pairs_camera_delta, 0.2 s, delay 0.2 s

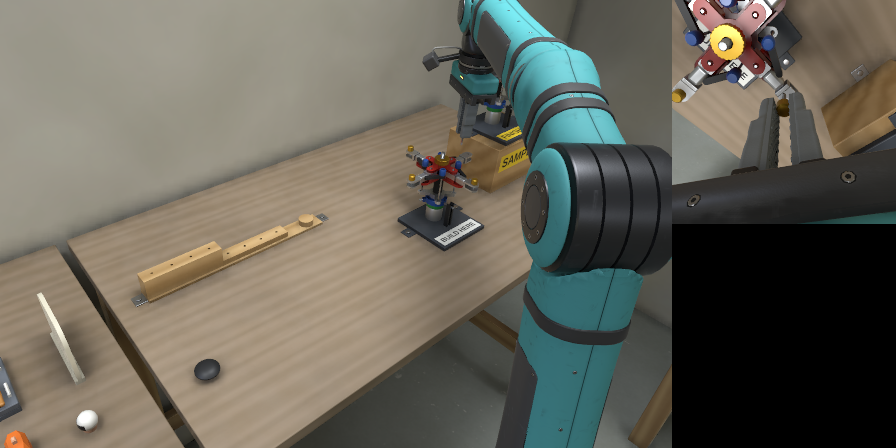R 252 -186 1048, -3 81 58, -19 -58 79, 10. Camera 1499, 2 -81 -59

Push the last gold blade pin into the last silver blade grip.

position x=+18 y=+8 z=+16 rotation rx=+0.1 ry=+0.3 rz=-0.3 grip=-10
